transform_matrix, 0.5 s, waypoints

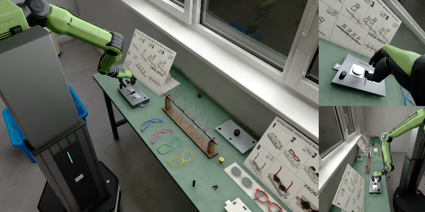R 47 -551 99, -6 -11 -99, -35 -93 13, 29, tips 15 26 123, 23 69 125, 6 69 124, -10 40 65. Base. Camera -1045 196 1151, 53 -49 -69, -70 -71 -3
matrix: 0.934 -0.352 -0.060 0.047 -0.357 -0.927 -0.114 -0.551 -0.016 0.128 -0.992 0.099; gripper: 0.029; thumb: 0.015 0.026 0.123; index: 0.023 0.069 0.125; middle: 0.006 0.069 0.124; ring: -0.010 0.040 0.065
base: 0.000 0.000 0.000

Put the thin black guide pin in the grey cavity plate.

matrix: 0.812 -0.563 -0.157 0.025 -0.584 -0.782 -0.217 -0.525 -0.001 0.267 -0.964 0.122; gripper: 0.032; thumb: 0.015 0.023 0.124; index: 0.024 0.070 0.126; middle: 0.006 0.070 0.125; ring: -0.010 0.040 0.066
